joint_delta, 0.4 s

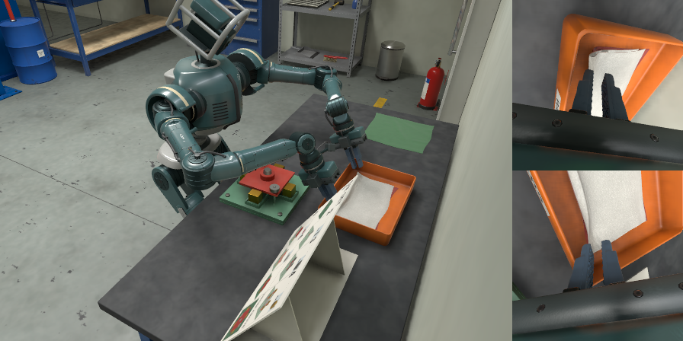R joints 87 36 -85 94 -115 71 -27, 590 -122 65, 50 12 -86, 87 -5 50, 13. L joints 85 31 -83 94 -118 75 -22, 586 93 65, 50 -10 -86, 87 9 49, 13. Torso joints 318. Base. Camera 884 -1000 819, -44 68 -58, 84 54 -1

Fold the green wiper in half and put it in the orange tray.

R536506524523562560494500 L533509526524563555494500
